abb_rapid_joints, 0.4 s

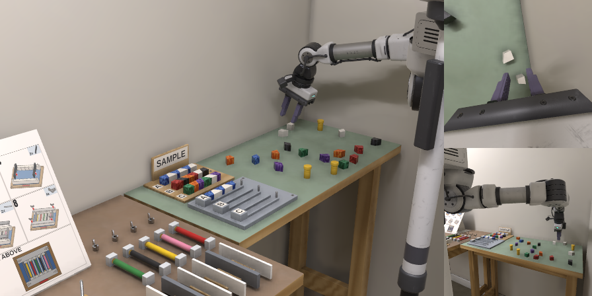R joints 56 94 -103 82 -88 60 -78, 873 -140 62, 31 7 -95, 92 24 32, 35. Torso joints 626. Base. Camera -589 1162 701, 76 -54 -36, -57 -82 1
MoveAbsJ [55.6,94.2,-102.8,82.3,-88.4,60.0,-77.6], vmax, fine, tool0;
g_MoveTo 34.9;
Set_torso [625.8];
Set_base [0.0,0.0,0.0];

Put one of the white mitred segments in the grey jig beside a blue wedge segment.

MoveAbsJ [54.8,92.2,-102.6,75.9,-87.8,58.7,-83.1], vmax, fine, tool0;
Set_base [-0.1,-0.2,0.0];
